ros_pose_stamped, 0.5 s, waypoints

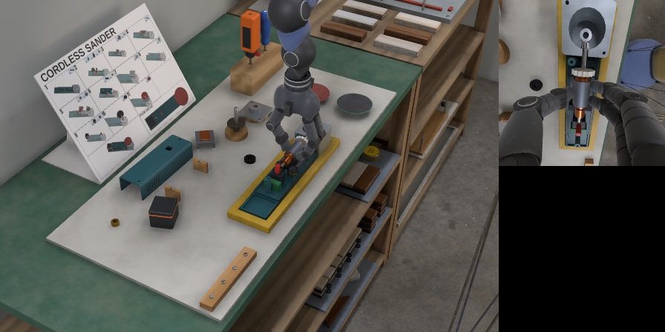R 602 -212 86, 0 -1 -100, -95 32 0, 24, tips 0 -24 176, 15 23 178, -15 22 178. Base. Camera 438 1167 1158, 15 -76 -63, -98 -19 0
pose: {position: {x: 0.6019, y: -0.2121, z: 0.0858}, orientation: {x: 0.584, y: -0.812, z: 0.003, w: 0.003}}
gripper: {position: 0.0237}
thumb: {thumb_x: 0.0000, thumb_y: -0.0238, thumb_z: 0.1757}
index: {index_x: 0.0152, index_y: 0.0226, index_z: 0.1781}
middle: {middle_x: -0.0152, middle_y: 0.0222, middle_z: 0.1779}
base: {forward: 0.0000, left: 0.0000, turn_left: 0.000}

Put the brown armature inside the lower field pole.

pose: {position: {x: 0.6017, y: -0.2122, z: 0.0785}, orientation: {x: 0.584, y: -0.812, z: 0.002, w: 0.003}}
gripper: {position: 0.0091}
thumb: {thumb_x: 0.0000, thumb_y: 0.0023, thumb_z: 0.1637}
index: {index_x: 0.0152, index_y: -0.0003, index_z: 0.1691}
middle: {middle_x: -0.0152, middle_y: 0.0010, middle_z: 0.1698}
base: {forward: -0.0001, left: 0.0000, turn_left: 0.000}
